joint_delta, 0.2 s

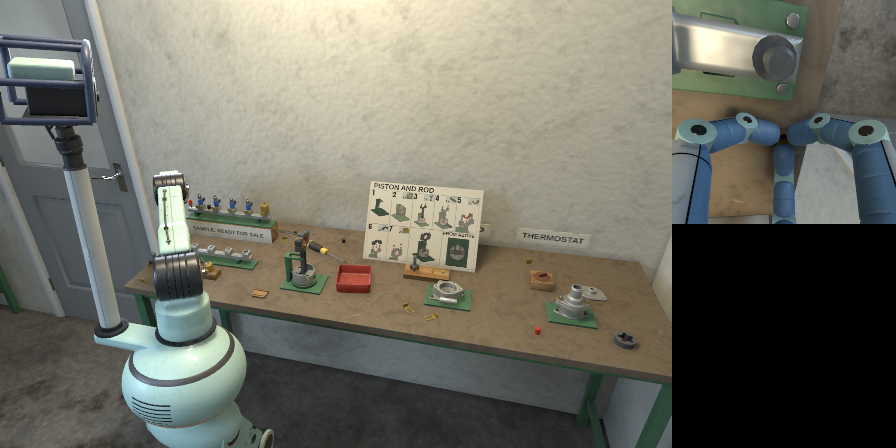R joints -34 64 50 8 62 -39, 517 420 2, -12 14 -98, 36 93 9, 9, tips 0 -13 133, 10 6 133, -11 6 133. Torso joints 296. Base. Camera -882 -702 996, 84 25 -49, 27 -96 -3

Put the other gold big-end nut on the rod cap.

R500501499500500500491t500502497i496497496m504497496 B500500500
